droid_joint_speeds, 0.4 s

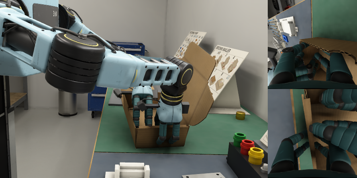R joints 72 32 -86 87 -91 71 130, 489 -56 34, -7 32 -95, -19 93 32, 8, tips 19 -17 130, 19 8 128, -19 11 129, -19 -14 130. L joints 50 35 -70 109 -109 53 159, 422 -47 61, 9 -68 -73, -7 72 -69, 13, tips 19 14 132, 19 -15 131, -19 -32 134, -19 14 131. Torso joints 733. Base. Camera 458 -860 357, -8 97 -22, 99 9 4

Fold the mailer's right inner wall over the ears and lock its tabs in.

[0.00, 0.00, 0.00, -0.01, 0.00, 0.00, -0.01, 0.64, 0.000, -0.028, 0.003, 0.000, 0.048, 0.005, 0.000, 0.043, 0.002, 0.000, -0.028, 0.003, 0.00, 0.00, 0.00, -0.01, 0.00, 0.00, 0.00, 0.91, 0.000, 0.000, -0.003, 0.000, 0.000, 0.000, 0.000, 0.031, -0.018, 0.000, 0.000, 0.000, -0.001, 0.000, 0.000, 0.000]
